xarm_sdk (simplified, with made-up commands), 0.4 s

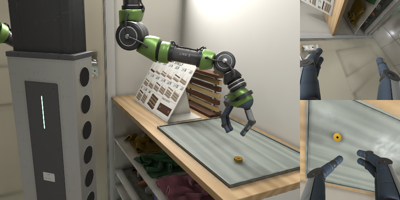R 54 -613 101, 1 1 -100, 44 90 1, 34, tips 0 -26 145, 12 25 146, -12 25 147. L 237 193 119, 76 -13 -64, -63 11 -77, 126, tips 0 75 145, 12 -74 147, -12 -74 147. Base. Camera -929 -583 475, 92 27 -28, 29 -96 2
right.set_servo_cartesian([53.9, -612.7, 100.6, 179.4, 0.5, 153.8])
right.set_gripper_position(228)
right.move_thumb(0.0, -25.9, 145.3)
right.move_index(11.5, 25.1, 146.3)
right.move_middle(-11.5, 24.9, 146.9)
left.set_servo_cartesian([236.5, 192.9, 118.6, -129.9, -0.1, -99.9])
left.set_gripper_position(850)
left.move_thumb(0.0, 75.1, 145.5)
left.move_index(11.5, -74.0, 146.6)
left.move_middle(-11.5, -74.0, 146.6)
base.move(0.0, 0.0, 0.0)

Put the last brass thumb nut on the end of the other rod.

right.set_servo_cartesian([0.2, -628.8, 66.5, 179.8, -0.1, 150.7])
right.set_gripper_position(230)
right.move_thumb(0.0, -26.1, 145.3)
right.move_index(11.5, 25.2, 146.3)
right.move_middle(-11.5, 24.6, 146.9)
left.set_servo_cartesian([236.4, 192.6, 118.8, -129.9, -0.1, -99.9])
left.move_thumb(0.0, 75.2, 145.4)
left.move_index(11.5, -74.1, 146.5)
left.move_middle(-11.5, -74.1, 146.5)
